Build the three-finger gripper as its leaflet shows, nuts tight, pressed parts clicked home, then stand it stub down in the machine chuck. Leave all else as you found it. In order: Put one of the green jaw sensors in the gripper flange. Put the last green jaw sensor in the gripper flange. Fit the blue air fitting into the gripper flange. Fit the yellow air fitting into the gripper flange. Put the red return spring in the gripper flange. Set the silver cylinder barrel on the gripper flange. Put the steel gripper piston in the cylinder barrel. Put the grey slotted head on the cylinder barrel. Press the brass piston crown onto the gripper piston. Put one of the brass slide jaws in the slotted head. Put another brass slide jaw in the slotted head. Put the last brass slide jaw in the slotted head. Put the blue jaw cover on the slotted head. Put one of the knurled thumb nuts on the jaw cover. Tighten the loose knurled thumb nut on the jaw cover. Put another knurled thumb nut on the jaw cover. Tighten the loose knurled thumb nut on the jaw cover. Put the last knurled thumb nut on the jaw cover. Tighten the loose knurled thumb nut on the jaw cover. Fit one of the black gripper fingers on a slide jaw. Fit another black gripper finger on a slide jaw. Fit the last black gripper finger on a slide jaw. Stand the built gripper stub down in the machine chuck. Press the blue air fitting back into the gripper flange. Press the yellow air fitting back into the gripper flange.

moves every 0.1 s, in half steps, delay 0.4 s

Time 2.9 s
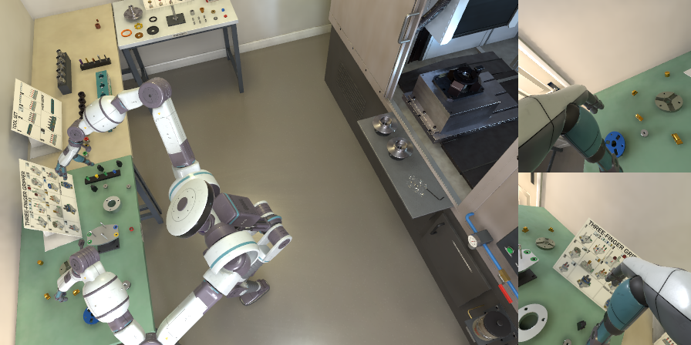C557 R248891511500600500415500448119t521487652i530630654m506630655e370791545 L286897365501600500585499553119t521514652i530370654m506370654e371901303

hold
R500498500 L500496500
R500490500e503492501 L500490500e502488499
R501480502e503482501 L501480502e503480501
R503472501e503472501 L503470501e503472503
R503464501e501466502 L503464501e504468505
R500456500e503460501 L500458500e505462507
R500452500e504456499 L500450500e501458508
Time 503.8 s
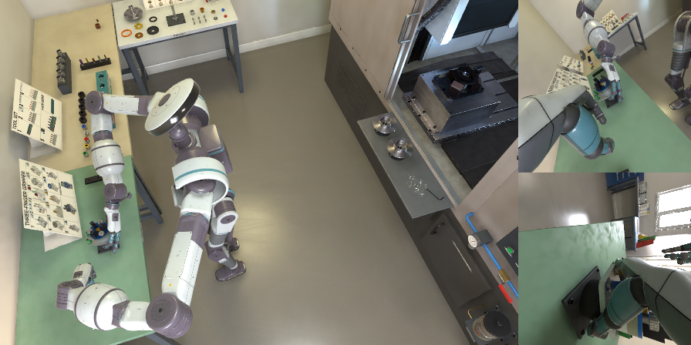C557 R281936442432568474543510410112t529509656i535664633m504617651e283840576 L302894369496600498535500406019t522469653i523415655m509445593e413807316

Rt484514499m501489500
Rt486514499
hold
Rt493515499
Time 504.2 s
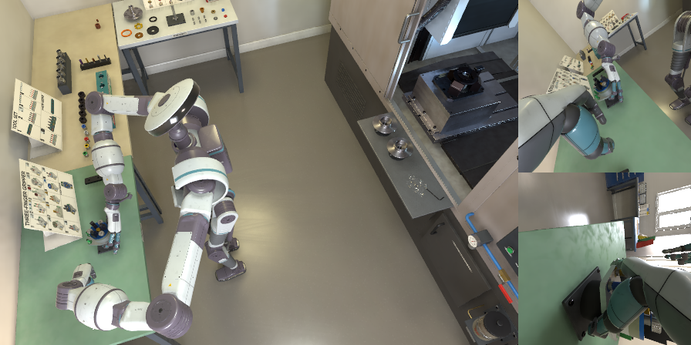C557 R281937442432568474544509411111t526509656i535667631m503613652e283840576 L302894369496600498535500406019t522469653i523415655m509445593e413807316

Rt496515499
Rt498514500m500488499
Rt499513500
Rt500513500
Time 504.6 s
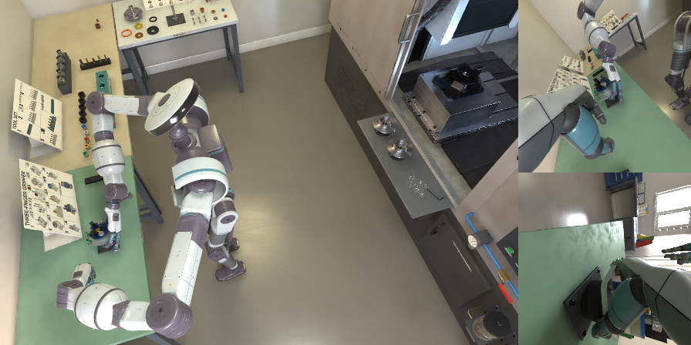C557 R281937442432568474543508410111t519509655i535667631m503614653e284841577 L302894369496600498535500406019t522469653i523415655m509445593e413807316

Rt500514500i502506493
Rt500514501i502506494
Ri502507493m499489500
Rt499515500i501506493
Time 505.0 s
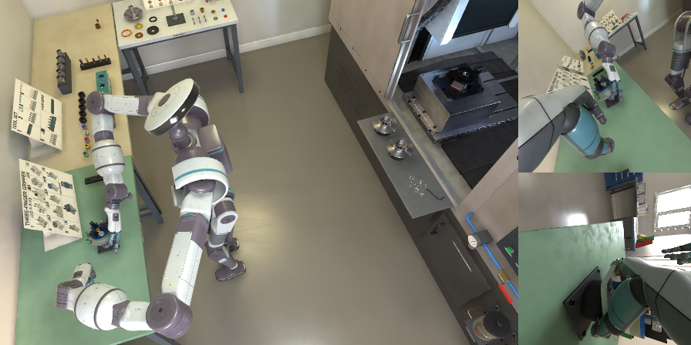C557 R281937442432568474544509410110t521510655i535667631m503613653e284841577 L302894369496600498535500406019t522469653i523415655m509445593e413807316

hold
hold
Rm500489499
Rt498513500
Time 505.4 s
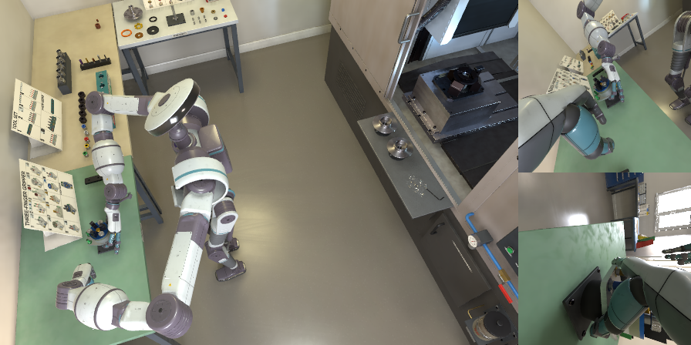C557 R281937442432568474544509411115t522509656i537675623m503613653e284840576 L302894369496600498535500406019t522469653i523415655m509445593e413807316

Rm500490499
hold
Rm499490499
hold
Rt499513500m499491499
hold
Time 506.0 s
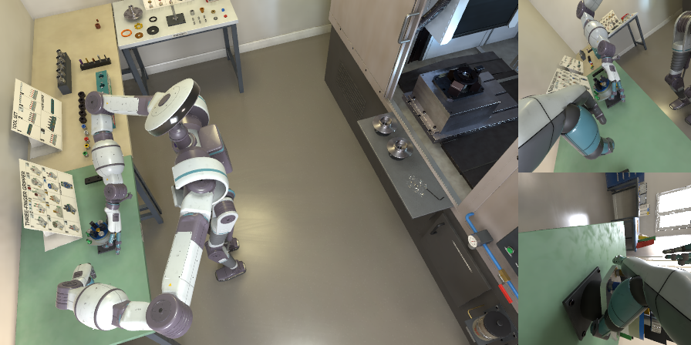C557 R281937442432568474544510411113t522512655i538678619m502613653e283840576 L302894369496600498535500406019t522469653i523415655m509445593e413807316

R500494496498502501500
R501490497496502501500
R501488497496500500500
R501486497496500500500
R501482497
R503480497498500501500t500511500
R503476497
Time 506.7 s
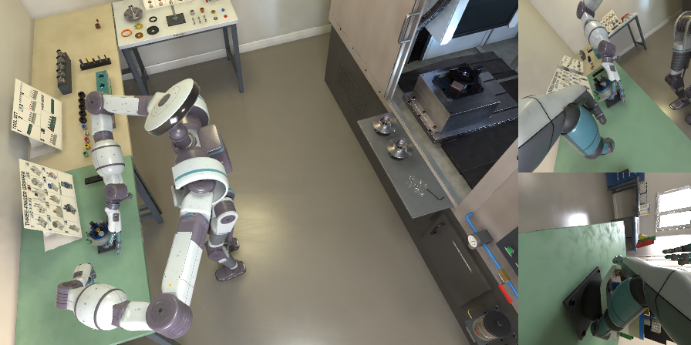C557 R281937442431568474543510410112t522513655i538678619m502614653e284841576 L302894369496600498535500406019t522469653i523415655m509445593e413807316

R505476496t496511500
R506474498t491511499
R508470499t487511499
R508468499496498500500t487511499
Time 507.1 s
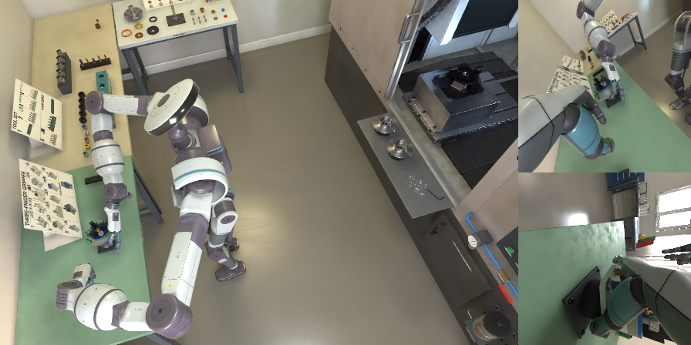C557 R281936442431568474544510411111t526514655i538678619m503615653e283840576 L302894369496600498535500406019t522469653i523415655m509445593e413807316

R511458500
R509458501498500501500
R506464500
hold
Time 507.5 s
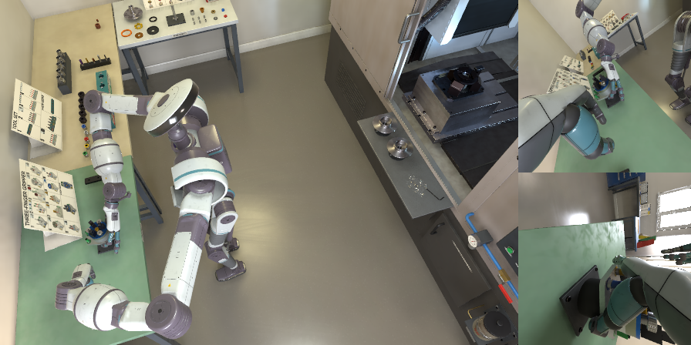C557 R280934443431568475544511411111t527515655i538678619m503615653e283838576 L302894369496600498535500406019t522469653i523415655m509445593e413807316

hold
hold
hold
R504484500496500501500
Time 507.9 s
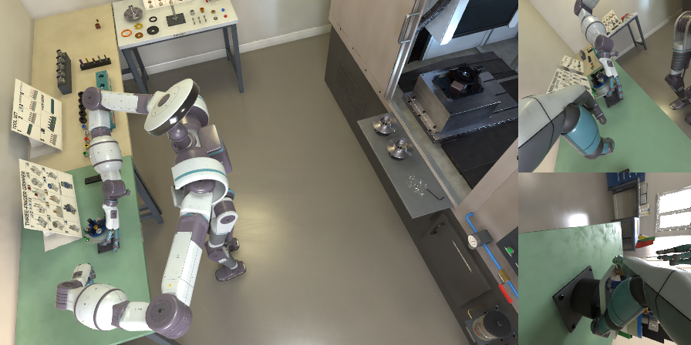C557 R281929443431568475544511411111t523515655i538678619m502615653e283834577 L302894369496600498535500406019t522469653i523415655m509445593e413807316

R506480500495500504500
R509476501493498505500
R509478501494498507500
R509480501494500507500
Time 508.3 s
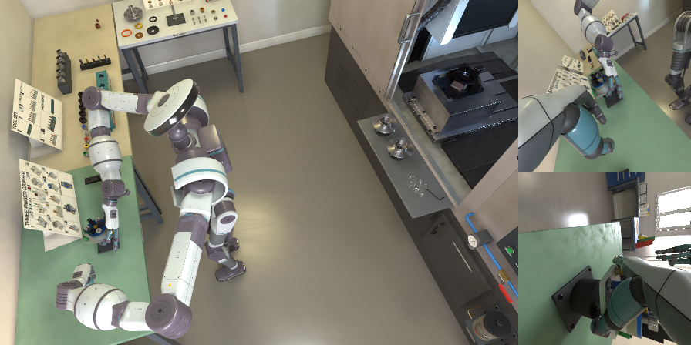C557 R281929443431568475544511411111t523515655i538678619m502615653e283834577 L302894369496600498535500406019t522469653i523415655m509445593e413807316

R511482500494500507500
R511482500494500507500
R509482501496500506500
hold
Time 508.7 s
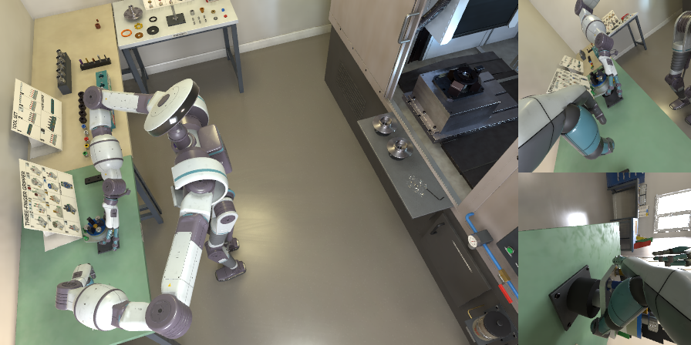C557 R281926443429565473544511411112t523515655i538678619m503615653e283835579 L302894369496600498535500406019t522469653i523415655m509445593e413807316

hold
hold
R507490501496500501500
R506490504495500504500
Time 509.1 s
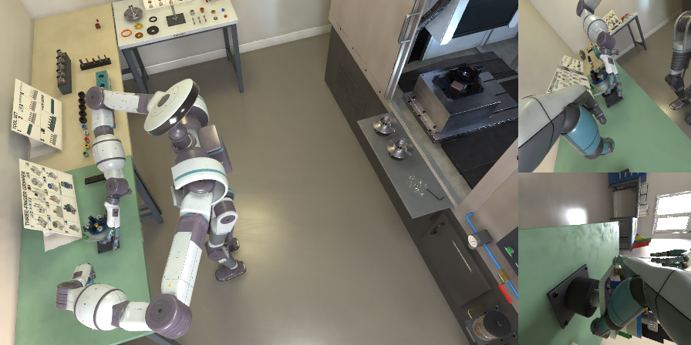C557 R282925443426561472543511410112t523514655i538678619m503615653e284837581 L302894369496600498535500406019t522469653i523415655m509445593e413807316

R507490506495498504500
R508488503495498504500
hold
hold
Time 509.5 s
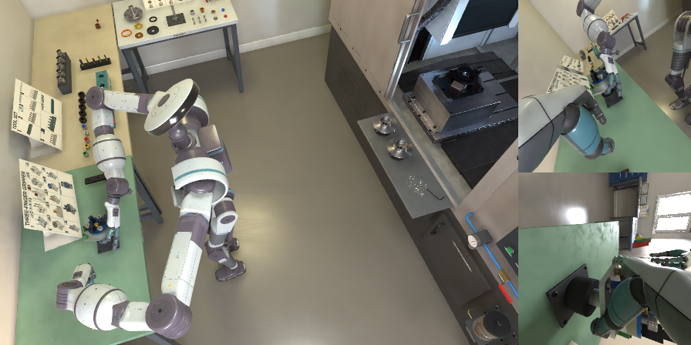C557 R282924443425560472543511410112t523515655i538678619m503615653e285838581 L302894369496600498535500406019t522469653i523415655m509445593e413807316

hold
hold
R503490503 L525522497501500493500
R503486503 L551544493
